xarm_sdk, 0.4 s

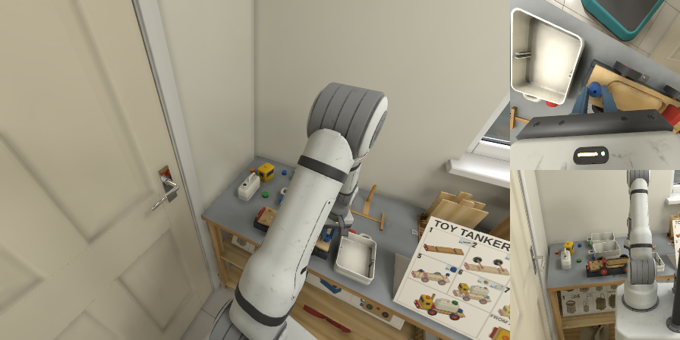R 70 -448 847, 0 0 -100, 76 65 0, 23. Base. Head -51 39. Camera -23 83 1534, 49 -60 -63, -78 -63 0
arm.set_servo_cartesian([70.4, -448.2, 846.8, -179.9, 0.2, 130.2])
arm.set_gripper_position(180)
base.move(0.0, 0.0, 0.0)
head.move(-50.9, 39.0)

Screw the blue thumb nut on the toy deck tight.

arm.set_servo_cartesian([71.0, -447.7, 846.6, -179.9, 0.2, 81.7])
arm.set_gripper_position(122)
base.move(0.1, 0.0, 0.0)
